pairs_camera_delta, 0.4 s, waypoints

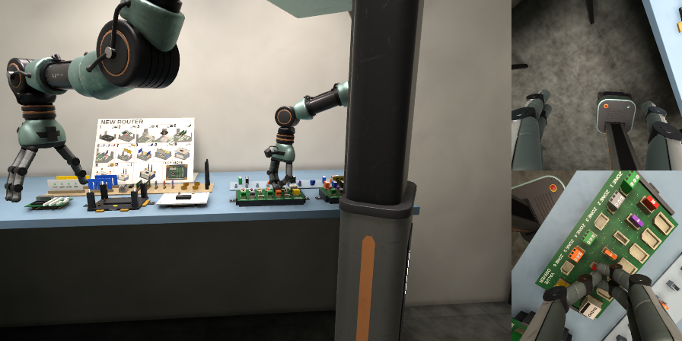R 81 52 1078, -10 97 22, -70 -23 68, 0, tips 0 -1 143, 12 8 147, -12 5 145. L -457 34 701, 1 98 21, 49 -19 85, 126, tips 0 75 145, 12 -74 147, -12 -74 147. Base. Camera 334, -1 -98 -21

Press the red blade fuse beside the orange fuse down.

R: position x=+0 y=-18 z=-4 rotation rx=+0.1 ry=+0.1 rz=-0.1 grip=+1 thumb thumb_x=+0 thumb_y=-7 thumb_z=+1 index index_x=+0 index_y=+1 index_z=-2 middle middle_x=+0 middle_y=+4 middle_z=+0 | L: position x=+1 y=+0 z=+0 | base forward=+0 left=+0 turn_left=+0.0
